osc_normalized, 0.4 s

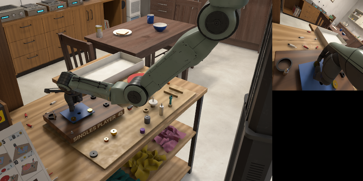R 740 -131 79, 1 0 -100, 35 -94 0, 7, tips 19 37 128, 24 74 130, 8 52 81, -14 50 72. Base. Camera 56 831 869, 28 -81 -52, -94 -33 0

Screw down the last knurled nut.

[-0.004, 0.003, 0.009, 0.000, 0.000, 0.000, 0.94, -0.031, -0.050, 0.022, -0.008, 0.053, 0.022, 0.000, 0.003, -0.010, 0.000, 0.000, 0.000, 0.000, 0.000, 0.000]
